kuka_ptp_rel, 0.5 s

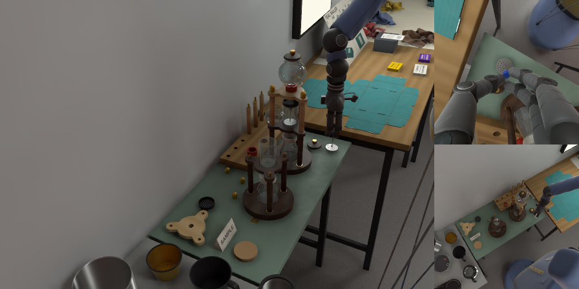R joints 79 61 -124 115 -49 -18 24, 506 -382 46, -3 7 -100, -40 91 7, 1, tips 0 -15 176, 15 13 178, -15 5 176. Torso joints 932. Base. Camera 163 998 946, 44 -70 -56, -87 -50 -7

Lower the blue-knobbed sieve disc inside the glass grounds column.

PTP_REL {A1 2.21, A2 1.56, A3 1.23, A4 2.60, A5 -3.32, A6 0.69, A7 1.54}
GRIP(0.0)
SET_index({index_x 0.0, index_y -1.2, index_z -0.6})
